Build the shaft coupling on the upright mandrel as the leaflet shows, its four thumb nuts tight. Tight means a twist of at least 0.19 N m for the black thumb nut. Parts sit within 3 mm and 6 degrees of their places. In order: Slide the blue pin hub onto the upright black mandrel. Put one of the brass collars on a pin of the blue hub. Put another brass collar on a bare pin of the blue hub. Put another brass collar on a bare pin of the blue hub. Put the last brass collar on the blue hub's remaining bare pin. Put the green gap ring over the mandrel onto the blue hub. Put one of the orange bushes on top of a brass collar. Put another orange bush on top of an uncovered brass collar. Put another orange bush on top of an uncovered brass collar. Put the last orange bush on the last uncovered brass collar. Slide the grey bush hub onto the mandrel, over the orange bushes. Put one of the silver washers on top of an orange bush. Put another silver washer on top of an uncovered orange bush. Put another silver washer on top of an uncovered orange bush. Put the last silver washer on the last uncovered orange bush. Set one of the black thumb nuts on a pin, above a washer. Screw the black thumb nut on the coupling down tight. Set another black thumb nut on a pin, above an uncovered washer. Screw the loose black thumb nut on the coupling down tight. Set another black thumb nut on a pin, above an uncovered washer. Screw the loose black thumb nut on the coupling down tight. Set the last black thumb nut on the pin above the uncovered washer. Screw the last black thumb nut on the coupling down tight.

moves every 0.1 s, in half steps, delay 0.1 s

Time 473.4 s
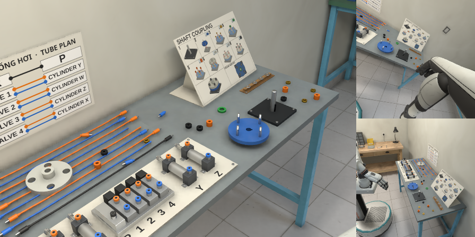C534 R671642500500600500451500587136t521485675i530648677m506649678r482650673l460647646e631566391

hold
Rt500498500i500503499m500501500
Rt500488495i500512494m500508495r500504498l500501499
Rt499477488i500526483m500514490r500509494l499508495
Rt502469480i500530476m500527481r500526481l498519485
Rt501474479i500525477m500524480r500530477l496530474
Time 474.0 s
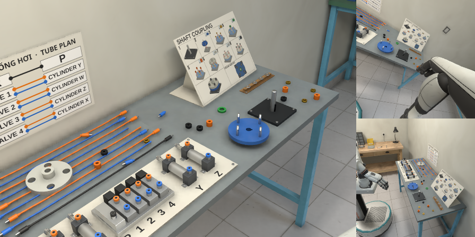C534 R671642500500600500451500587136t521473671i530660672m506656673r482653670l460647646e631566391

Rt499486486i500511487m500515485r500525478
Rt499492492i500505493m500509490
Rt499498496m500507493l499506493
Ri500499500m500503499r500499501l500503497
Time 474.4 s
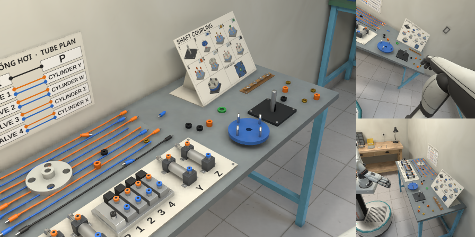C534 R671642500500600500451500587136t521448651i530683650m505680653r482684645l457675622e631566391

R490498503t500506503i500492508m500493508r500492508l502495506
R474494507500498500500t500510509i500488512m500488512r500488512l502493508
R450502514500494500500t500512512i500489511m500489511r500489511
R430516521500490500500t500505506i500499500m500499500r500494505l501497503
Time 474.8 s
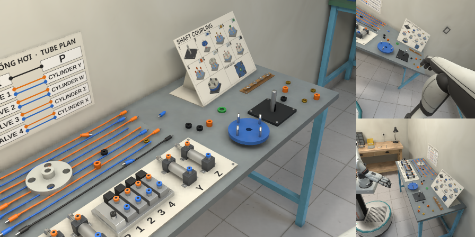C534 R668641501500600499450501587136t521455656i530675658m505675659r482676653l459671626e631566390

R416528526500486500500t501511506i500495502m500496501r500497503l501497503
R411534527502484501500t500502502i500498502m500498502r500499501
R409540526502484501500t500504502i500497502m500497502
R409540528501484503500t500508504i500495503m500497502
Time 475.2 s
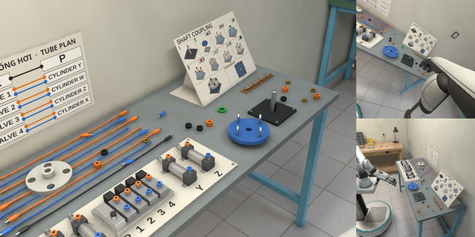C534 R652647506501600499443502582136t522464663i530670660m505671661r482672657l459668629e633566390

R409540528503482503500t500496498i500500501m500500501
R411540527503482503500t500498499i500501500m500500501
R409540526503482503500t500503502i500498501m500498501
R410540529504480501500t500498499i500501500m500501500
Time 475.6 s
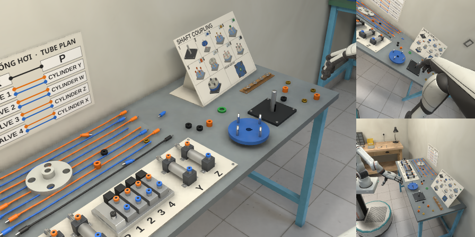C534 R629657513501600499431502572136t522464663i530669662m505670663r482672658l460667630e636566397

R411540527504480501500m500501500
R409540526501482503500
R409540528501482503500
R410538529503480503500
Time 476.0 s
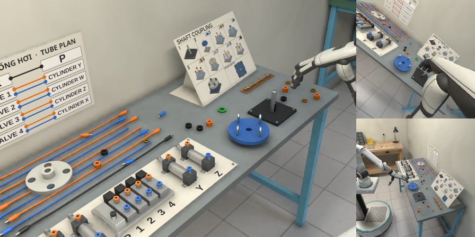C534 R610666519502600498421502561136t522462663i530670662m505671663r482672658l460667630e636567409

R411540527503480503500
R409540528503482503500
R410538529503482503500
R411538527503484503500
